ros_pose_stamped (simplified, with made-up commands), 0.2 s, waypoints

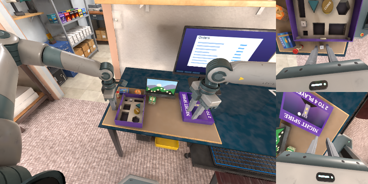R 504 -198 117, 0 0 -100, -93 -36 0, 36. L 526 247 43, 0 0 -100, -98 -22 0, 36. Base. Camera 136 16 587, 70 14 -70, 19 -98 0
right_pose: {position: {x: 0.5044, y: -0.1980, z: 0.1167}, orientation: {x: 0.825, y: -0.565, z: -0.002, w: 0.001}}
right_gripper: {position: 0.0363}
left_pose: {position: {x: 0.5261, y: 0.2475, z: 0.0426}, orientation: {x: 0.782, y: -0.624, z: -0.002, w: 0.001}}
left_gripper: {position: 0.0358}
base: {forward: 0.0000, left: 0.0000, turn_left: 0.000}

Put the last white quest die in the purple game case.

right_pose: {position: {x: 0.5043, y: -0.1979, z: 0.1167}, orientation: {x: 0.825, y: -0.565, z: -0.002, w: 0.001}}
left_pose: {position: {x: 0.5261, y: 0.2475, z: 0.0303}, orientation: {x: 0.782, y: -0.624, z: -0.001, w: 0.001}}
base: {forward: 0.0001, left: 0.0001, turn_left: 0.000}
